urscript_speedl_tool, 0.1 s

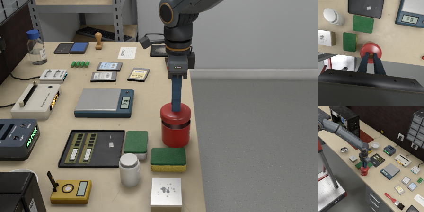R 44 516 776, -1 100 1, 2 -1 100, 19. Camera 639, 0 56 83, 100 1 0

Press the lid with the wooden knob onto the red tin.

speedl(in_tool([0.002, -0.016, 0.008, 0.00, 0.00, 0.00]), a=5)
rq_move(255)
